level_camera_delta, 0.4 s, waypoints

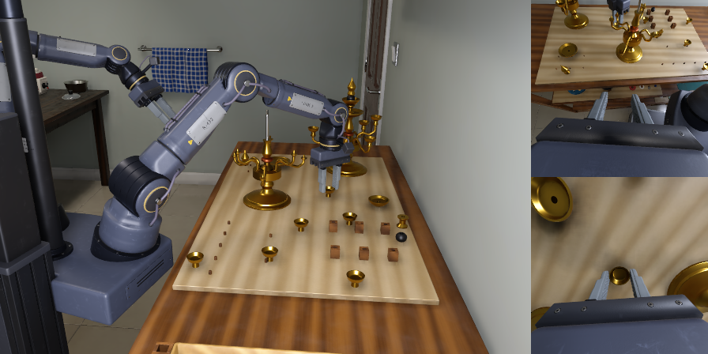R 188 537 1312, 0 100 0, -87 0 -50, 37. L -288 352 1402, 66 73 -17, -25 0 -97, 42. Base. Camera 581, 0 36 93, 100 0 0

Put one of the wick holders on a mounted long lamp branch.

R500493500500500500489 L500500500 B500500500
